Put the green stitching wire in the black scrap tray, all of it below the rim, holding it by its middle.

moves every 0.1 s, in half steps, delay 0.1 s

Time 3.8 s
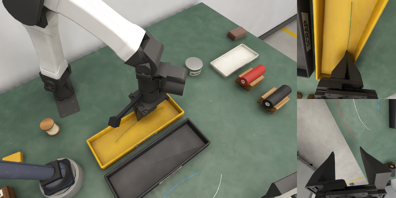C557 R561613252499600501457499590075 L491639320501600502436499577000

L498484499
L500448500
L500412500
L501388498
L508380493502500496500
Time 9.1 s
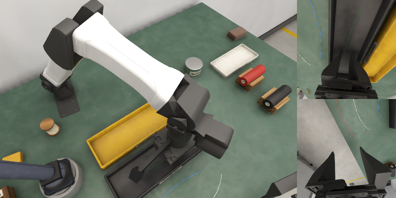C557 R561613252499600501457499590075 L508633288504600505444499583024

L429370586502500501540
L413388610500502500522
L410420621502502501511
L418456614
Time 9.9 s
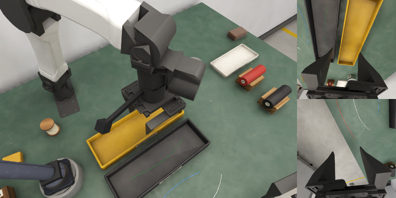C557 R561613252499600501457499590075 L493613307503600506443497582075

hold
hold
hold
hold
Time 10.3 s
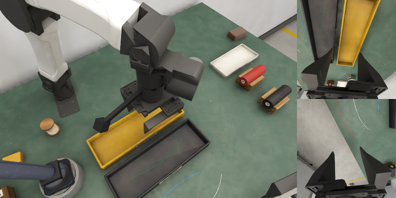C557 R561613252499600501457499590075 L492614307503600506444497583075

hold
hold
hold
hold
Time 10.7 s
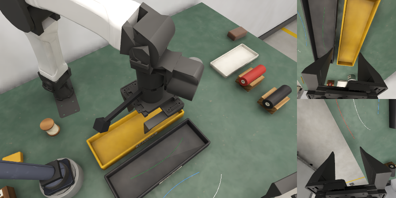C557 R561613252499600501457499590075 L492614307503600506444497583075

done
